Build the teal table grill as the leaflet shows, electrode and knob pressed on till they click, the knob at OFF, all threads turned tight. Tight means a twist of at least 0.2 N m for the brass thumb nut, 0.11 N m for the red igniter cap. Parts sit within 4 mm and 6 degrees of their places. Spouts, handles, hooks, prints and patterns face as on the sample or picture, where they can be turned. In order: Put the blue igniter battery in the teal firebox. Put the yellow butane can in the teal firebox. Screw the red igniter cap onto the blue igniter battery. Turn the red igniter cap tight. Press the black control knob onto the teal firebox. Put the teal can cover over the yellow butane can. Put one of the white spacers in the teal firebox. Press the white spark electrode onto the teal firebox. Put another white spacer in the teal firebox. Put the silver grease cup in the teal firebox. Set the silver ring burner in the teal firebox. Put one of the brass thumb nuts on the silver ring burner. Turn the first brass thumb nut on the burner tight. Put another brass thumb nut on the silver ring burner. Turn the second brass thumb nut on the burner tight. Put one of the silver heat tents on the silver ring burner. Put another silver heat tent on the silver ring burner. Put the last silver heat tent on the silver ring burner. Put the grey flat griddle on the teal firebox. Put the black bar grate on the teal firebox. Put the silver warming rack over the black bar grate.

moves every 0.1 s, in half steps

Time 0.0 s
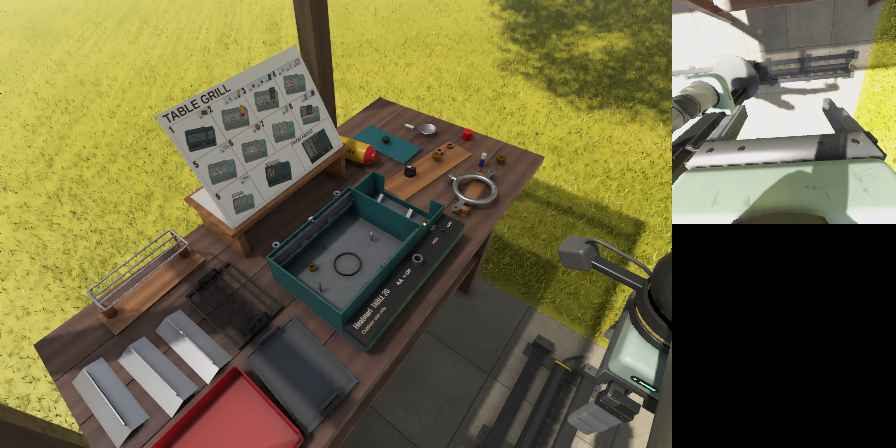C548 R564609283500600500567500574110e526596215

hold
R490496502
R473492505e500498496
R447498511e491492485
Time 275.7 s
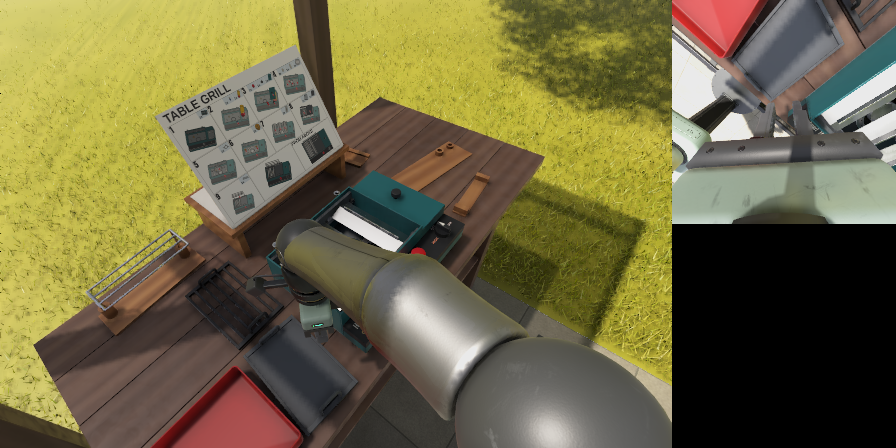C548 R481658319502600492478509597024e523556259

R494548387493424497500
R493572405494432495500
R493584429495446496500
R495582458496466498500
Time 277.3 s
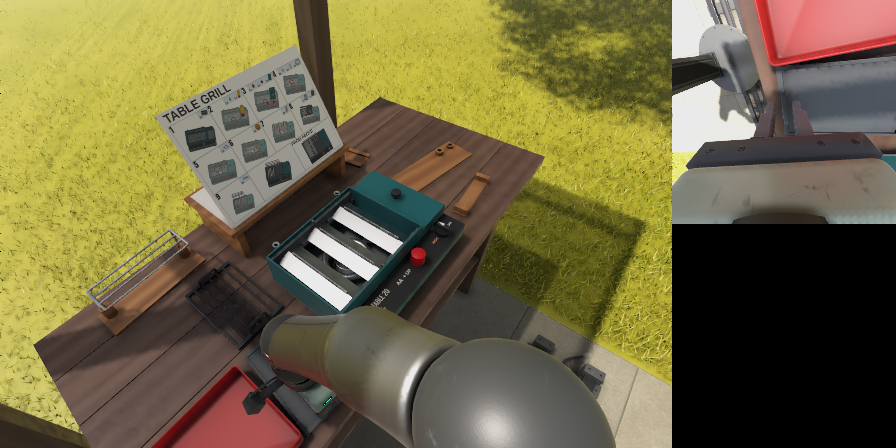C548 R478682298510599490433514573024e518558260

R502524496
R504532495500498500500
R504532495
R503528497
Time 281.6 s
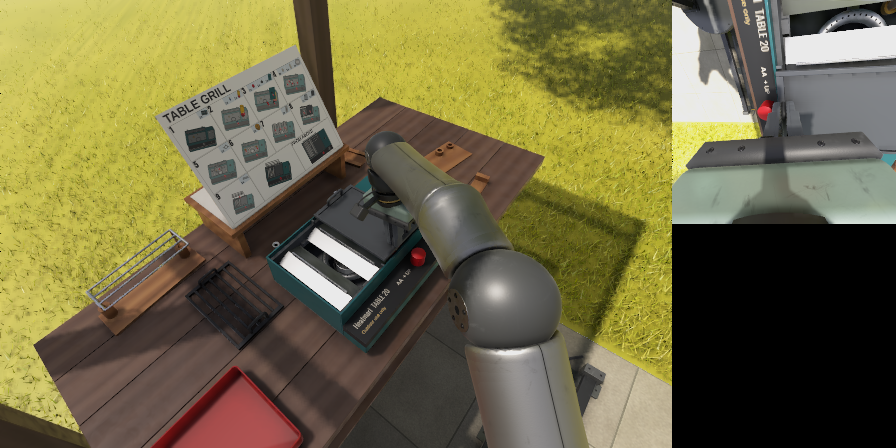C548 R521659374511599491426514566007e534581293

hold
R499496502
hold
hold
hold
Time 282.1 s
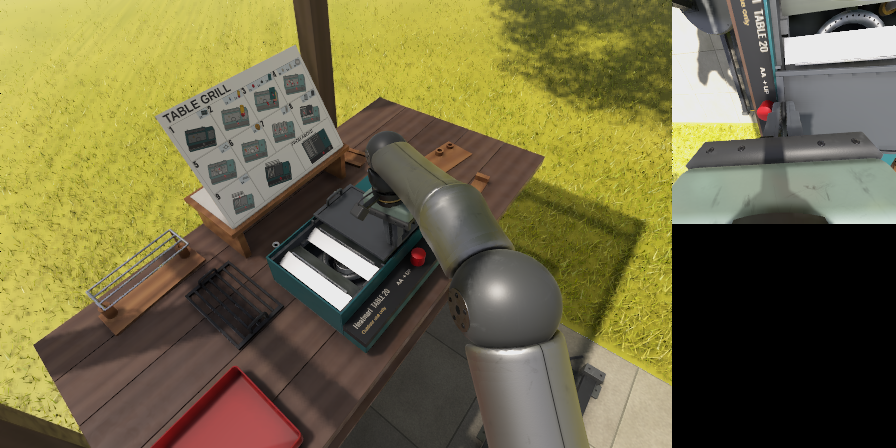C548 R521659374510599491426513566007e534581293

R500508500504498502500
R500518500503496503500
R500518500
R501516503
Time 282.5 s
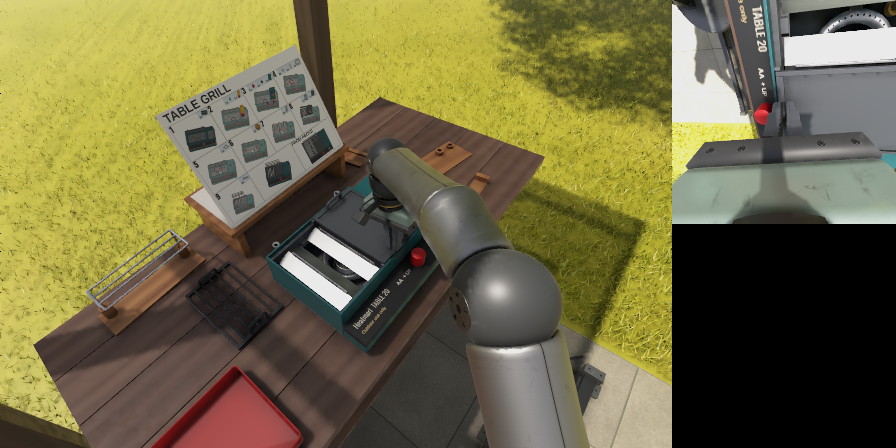C548 R521663374509599491425513565007e534582293

R499512502
R500508500
hold
hold
R500498500
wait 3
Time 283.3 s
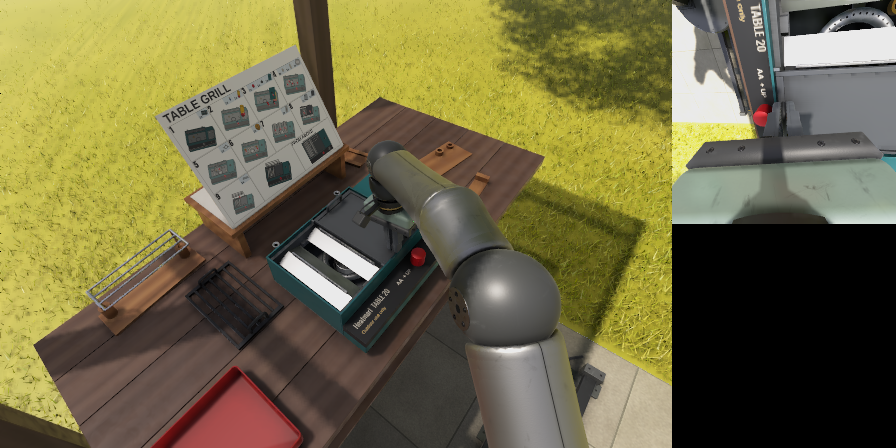C548 R521664374509599491425513565007e534582294

R499500502500500500511
hold
hold
hold
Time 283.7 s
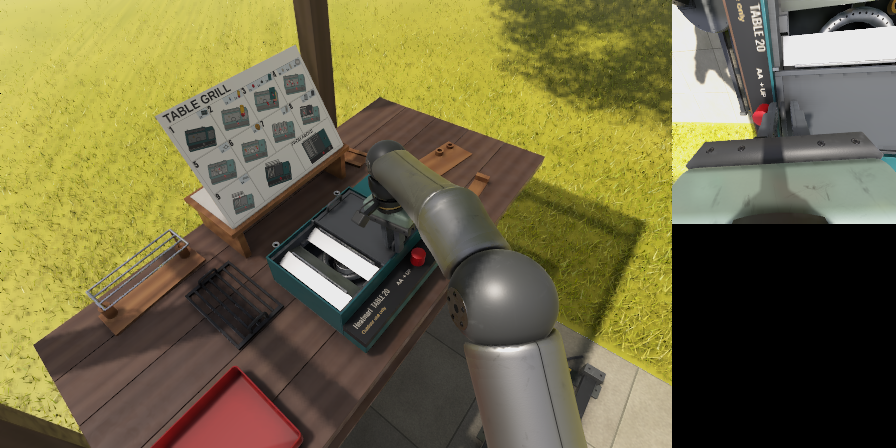C548 R521664374510599491425513565018e534582294

R500496500
R497482501
R493466501
R485460500
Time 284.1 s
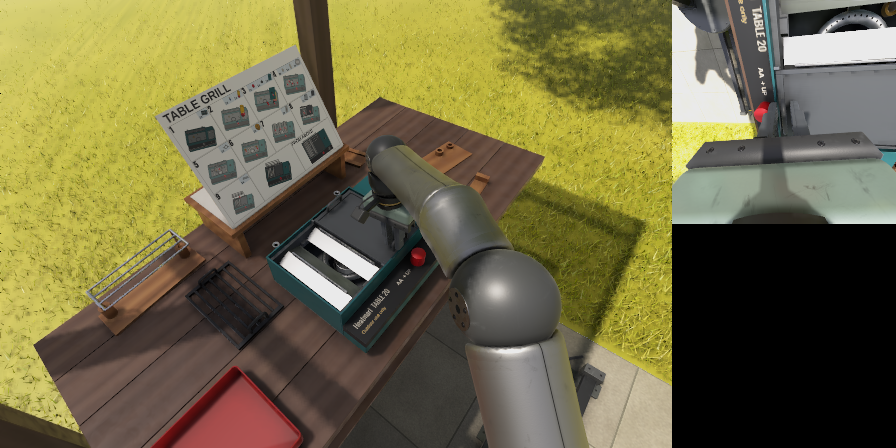C548 R520660374509599491425513565018e534582293

R468462492
R441472480
R415482470
R395494461
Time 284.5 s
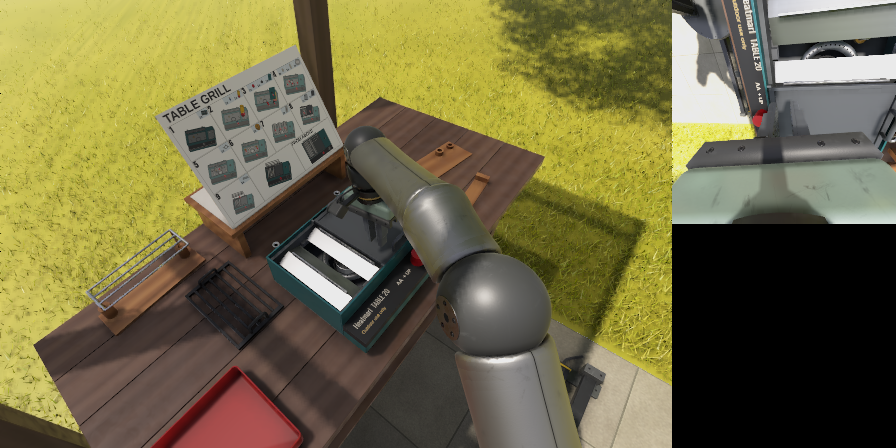C548 R508654371509599491425513565018e529580291

R386500455501502498506
R384502452
R384504452
R383506453
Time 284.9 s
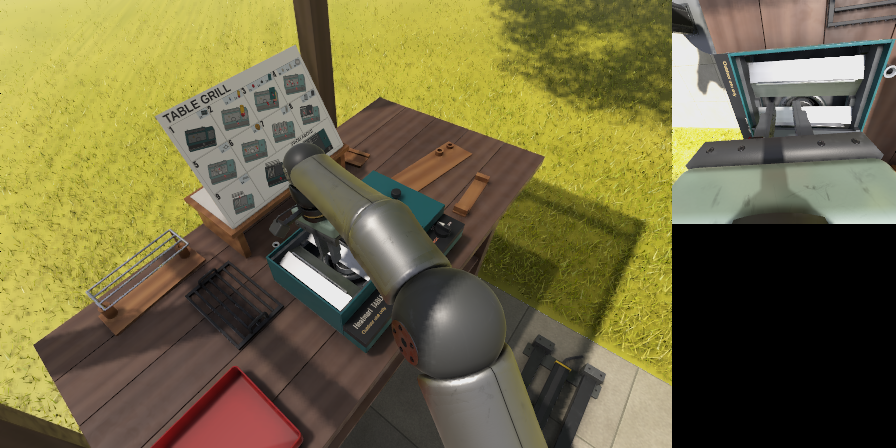C548 R483654361510599492425513565024e517580287

R383506453498500499500
R384510452
R387520453
R392536453
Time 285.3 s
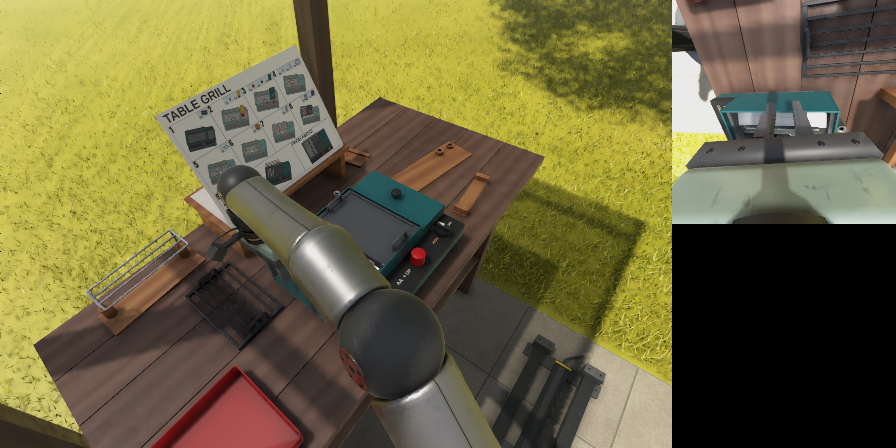C548 R457657351511599491425514565024e504585285

R403556458
R423574463
R447582472
R469576481
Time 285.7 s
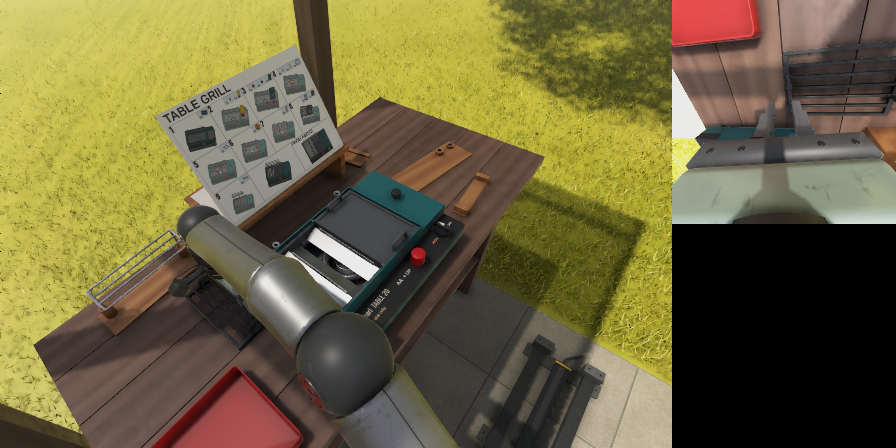C548 R439672343511599491426514565024e494595284

R485562489
R493542490500502500500
R497524492
R497510497
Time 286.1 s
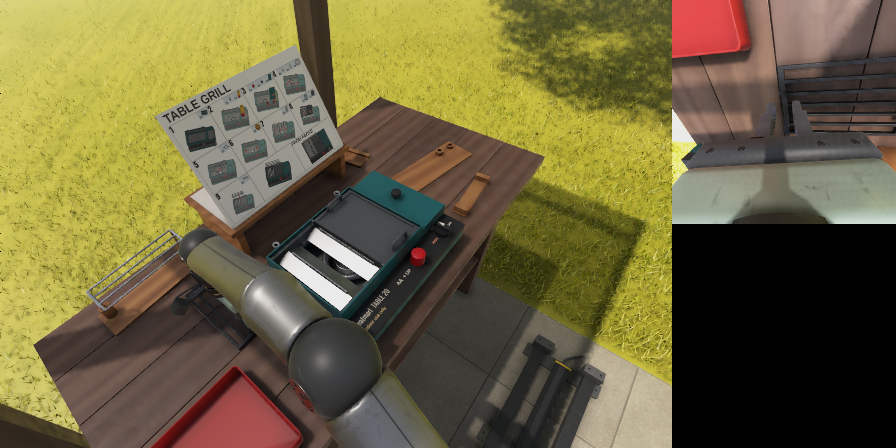C548 R437682341511599491426514566024e492598285

R500502500
hold
hold
R500500500
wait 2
R500514500499498502500
